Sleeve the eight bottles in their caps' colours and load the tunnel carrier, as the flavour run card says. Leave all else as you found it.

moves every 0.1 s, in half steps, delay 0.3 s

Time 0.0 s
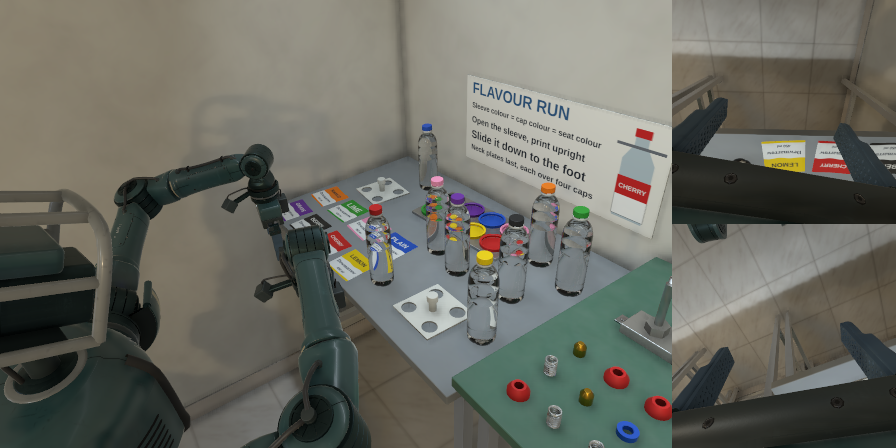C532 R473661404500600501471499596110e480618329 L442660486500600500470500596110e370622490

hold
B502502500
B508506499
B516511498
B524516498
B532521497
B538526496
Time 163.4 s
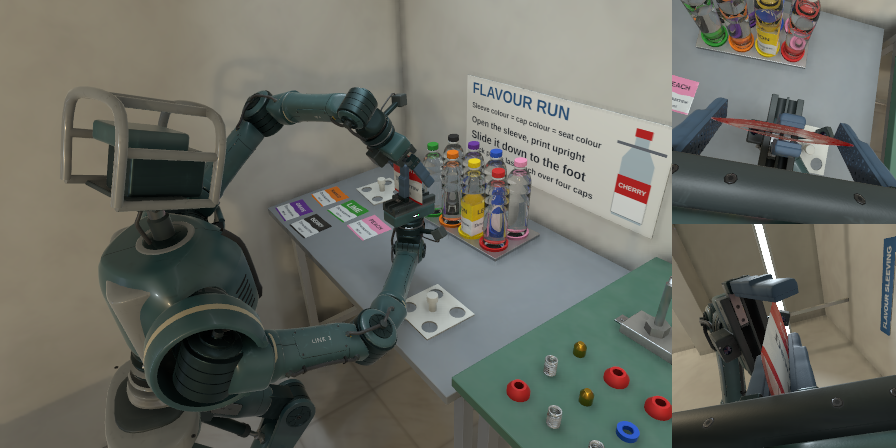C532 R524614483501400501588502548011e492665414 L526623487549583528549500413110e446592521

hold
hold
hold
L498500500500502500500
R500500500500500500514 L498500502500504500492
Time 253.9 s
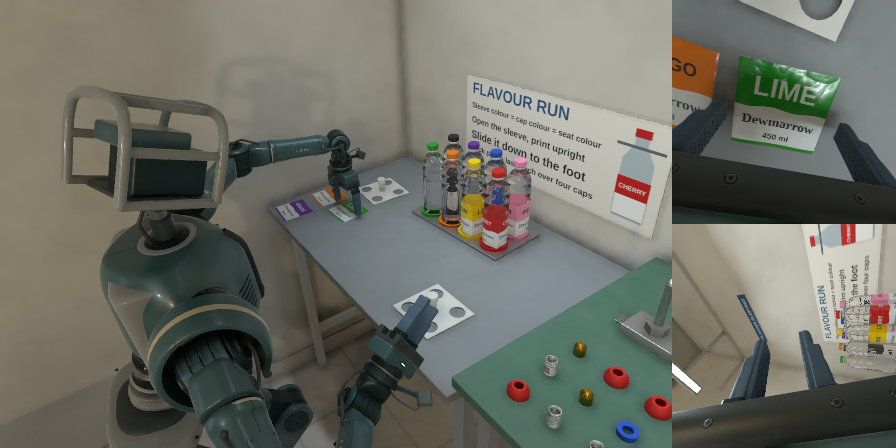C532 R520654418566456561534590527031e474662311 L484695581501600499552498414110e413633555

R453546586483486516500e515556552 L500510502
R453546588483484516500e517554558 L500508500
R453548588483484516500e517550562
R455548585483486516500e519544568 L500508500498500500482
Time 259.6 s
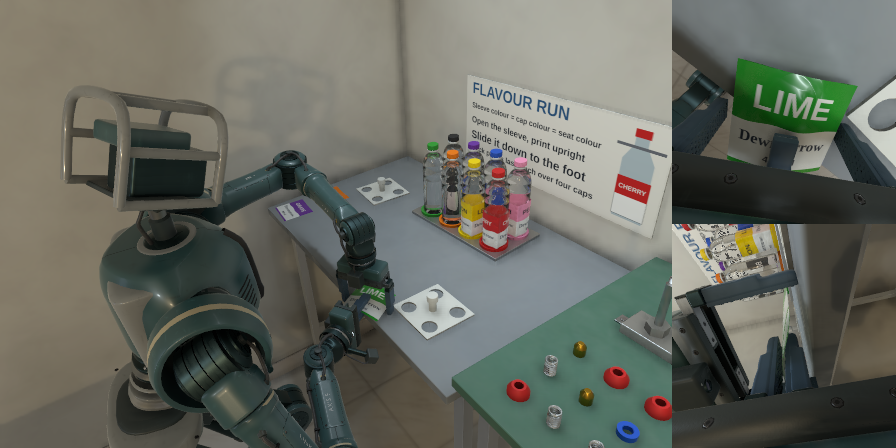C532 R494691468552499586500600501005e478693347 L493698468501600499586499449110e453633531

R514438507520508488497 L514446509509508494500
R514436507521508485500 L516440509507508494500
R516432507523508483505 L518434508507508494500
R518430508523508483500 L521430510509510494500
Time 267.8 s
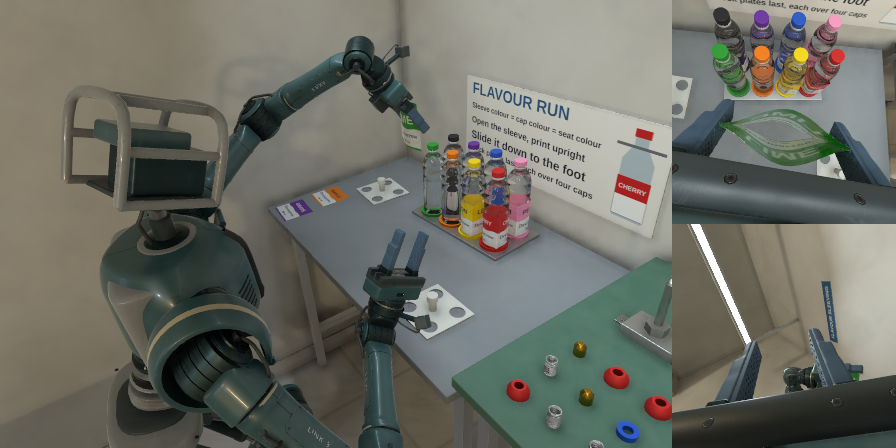C532 R520627430544415528573552545050e487681340 L532609523554582519533500406098e440599533

R523514405489500523500e455402397 L500500500
R517514408488500521500
R512510422490500519500
R507506445493500514500
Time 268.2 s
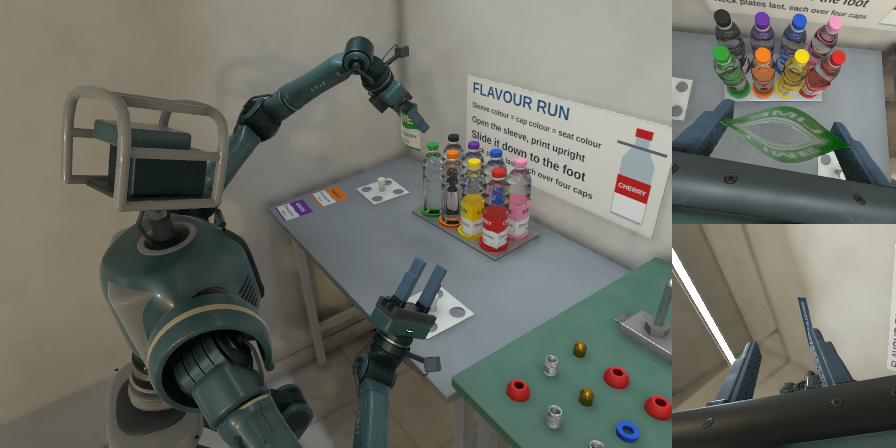C532 R525630409557427537562568539050e478663315 L532609523554582519533500406098e440599533

R505504466497500507500
hold
R501502496500500502500
hold
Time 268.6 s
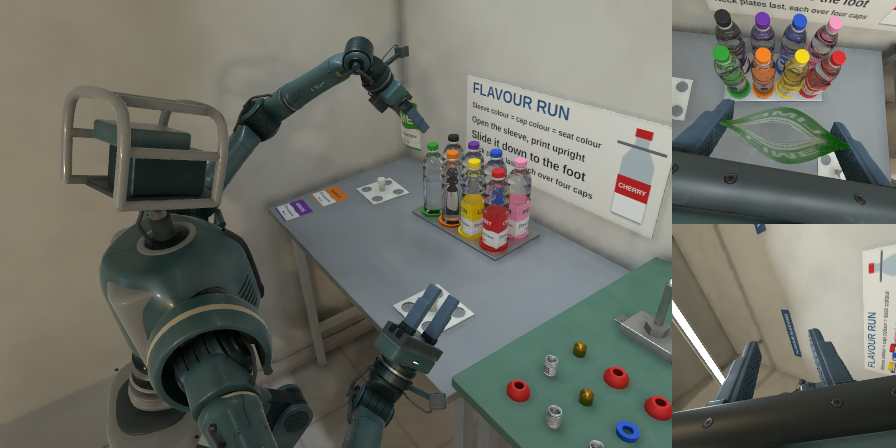C532 R527632396564435542554576535050e471644304 L532609524554582519533500406098e440599533

hold
L498500500 B501500499
L490500502 B503501497
L481500506500498500500 B505501494
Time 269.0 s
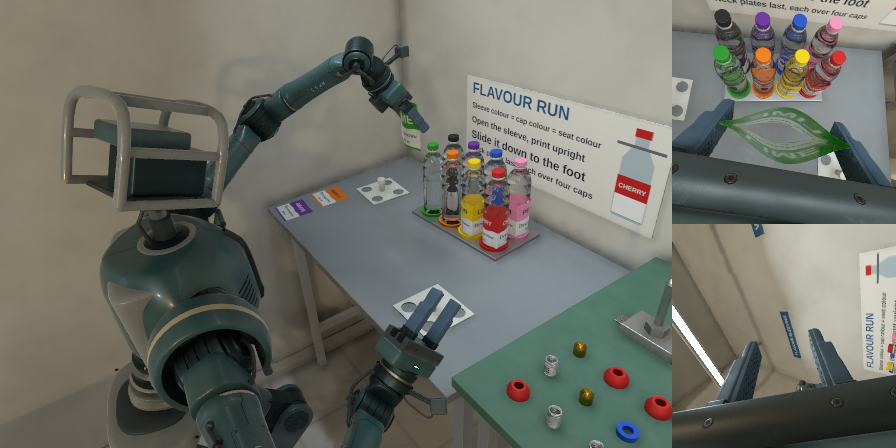C532 R527632395564436542553577535050e470643304 L532609523554582519533500406098e440599533

L472500510500496500500 B508501490
L464500512500494502500 B511502487
L460500513500494502500 B512503486
L454502516500494500500 B513503484
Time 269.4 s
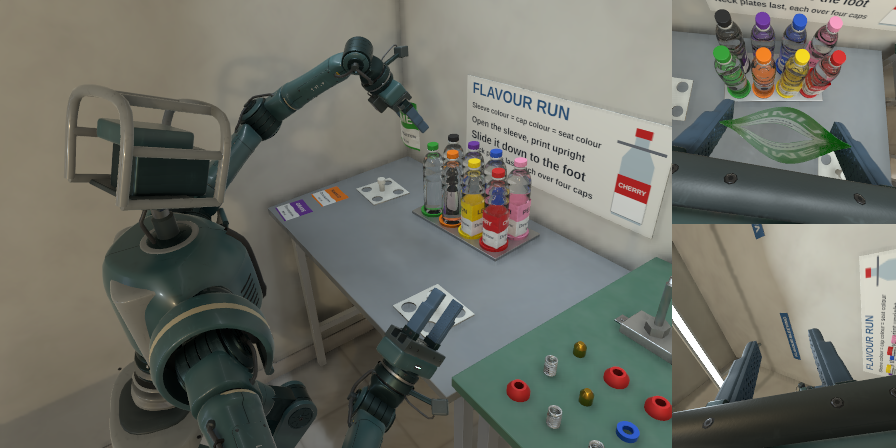C532 R528632394565436540554577534050e470643304 L532609523555582519533500406098e440599536

L452500514500494500500 B514502483
L453500512500494500500 B514502483
L455500512500494500500 B513503485
L460500513500494500500 B512503486
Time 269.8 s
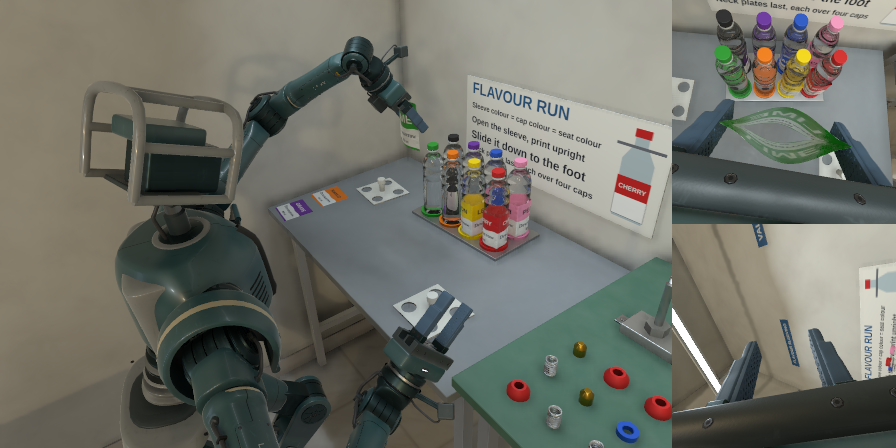C532 R531632392567436538556577532050e470643304 L532609524555582519533500406098e443600541

L466500511500494502500 B510502488
L477500507 B507501491
L484498503500498500500 B505501494
L491500504
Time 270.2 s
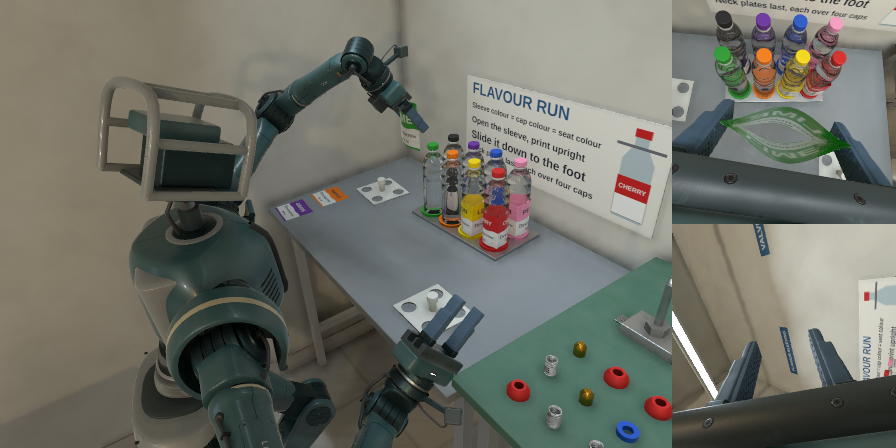C532 R535632389569436534557577529050e469643304 L532609524554582519533500406098e448601548

hold
hold
hold
hold
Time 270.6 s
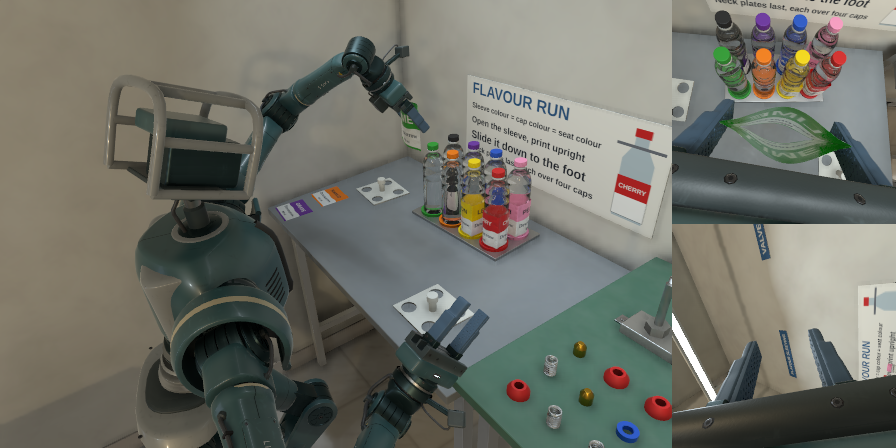C532 R536632388569436534557577529050e469643304 L532609524554582519533500406098e449601549

L500502510500504500500
L503506522500508500500
L504510538500514500500
L505514552500520500500
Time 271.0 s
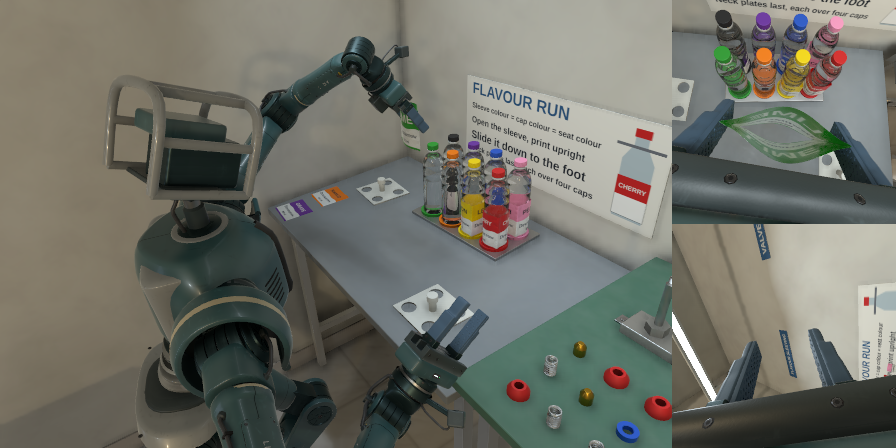C532 R536632388569436534557577529050e469644304 L532609524555582519532500405098e449602550

L506518566498524500500
L508520576498528500500
L509520578500530500500
L507520578500530500500
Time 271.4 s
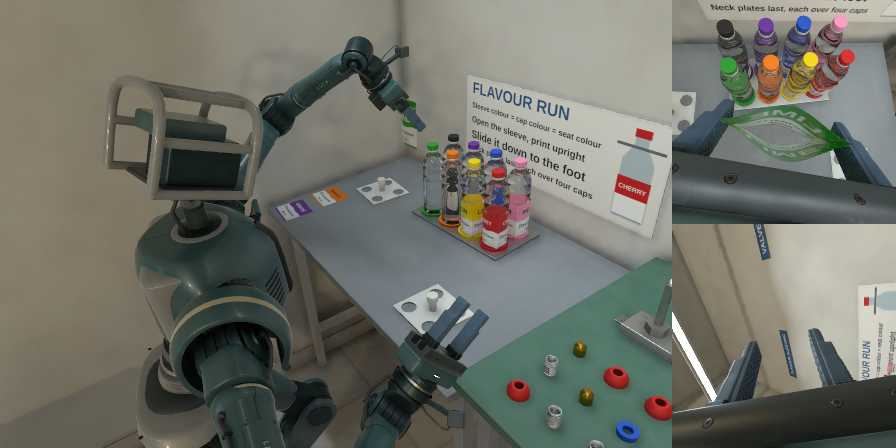C532 R536632388569436534557577529050e469644304 L533612535556582511519500402098e444607554

L507520578500530500500
L507520578500528500500
L506518568500526500500
L504516558500522500500
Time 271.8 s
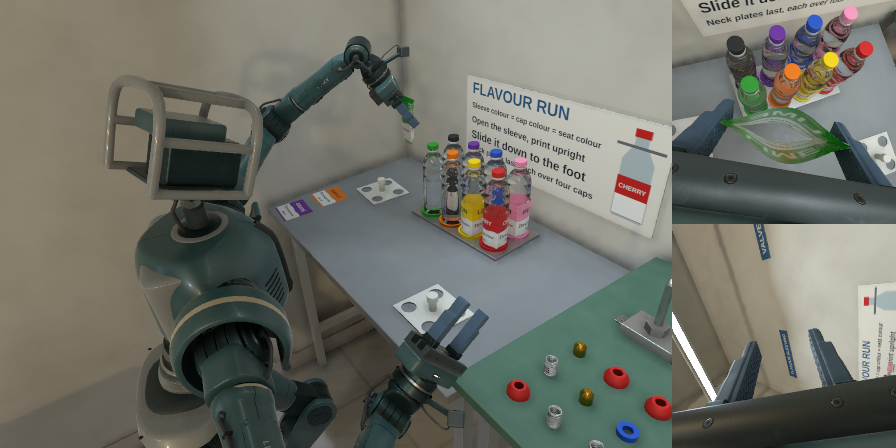C532 R535632388569436534557577529050e469643304 L535616553557582497496500400098e441613557

L503510542502516500500
L502506526502510500500
L501502512
hold
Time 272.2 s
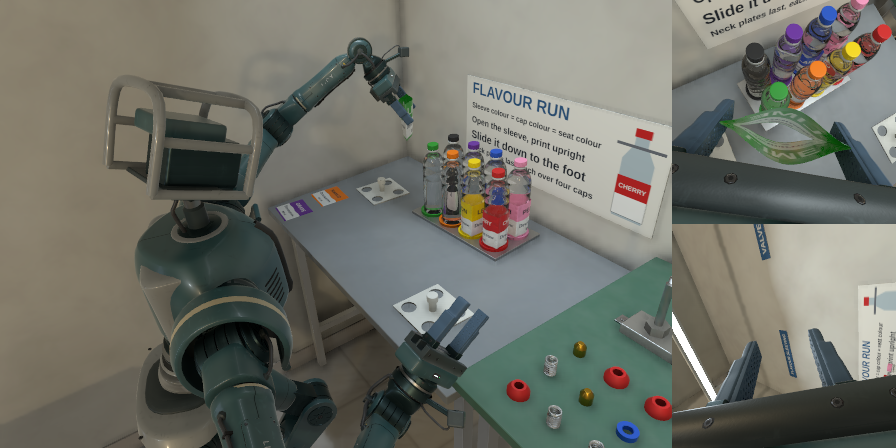C532 R536632388569436534557577529050e469643304 L535620566556582488480500402098e443614557

L500500500500500500500
hold
L502500498
L507502494506500499500
L516506488512500497500
L526510480518500496500
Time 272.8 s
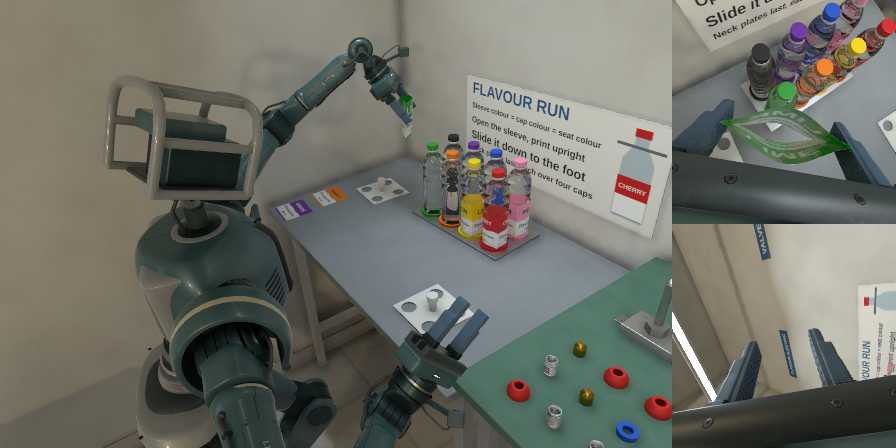C532 R536632388569436534557577529050e469644304 L535620567556582487478500403098e444614557

L537514472525500495500
L542516468529500494500
L544516466531500493500
L541516471527500494500e514492491
